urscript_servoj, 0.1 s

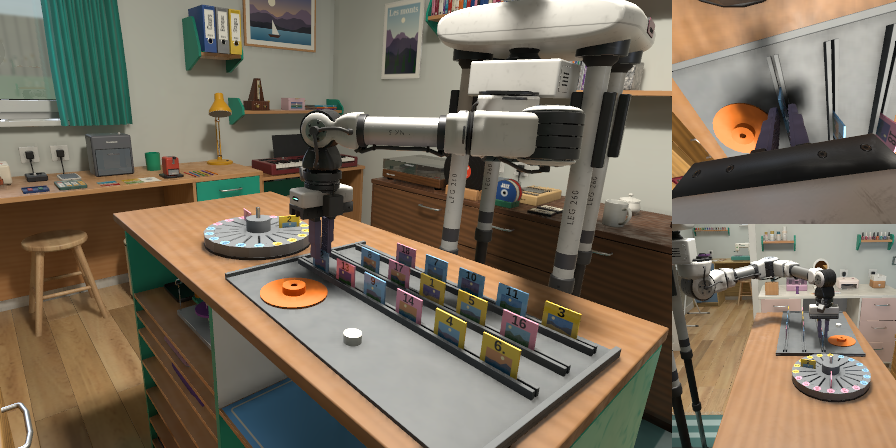R joints -34 96 90 104 84 89 34, 715 -152 54, 0 0 -100, -97 23 -1, 14. Torso joints 625. Base. Camera 1288 346 336, -74 -60 -29, -63 77 2
servoj([-0.6017, 1.6724, 1.5664, 1.8166, 1.4744, 1.5462, 0.5936])
rq_move(223)
set_torso([0.625])
set_base([0.000, 0.000, 0.0000])

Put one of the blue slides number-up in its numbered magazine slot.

servoj([-0.6018, 1.6717, 1.5671, 1.8175, 1.4761, 1.5448, 0.5974])
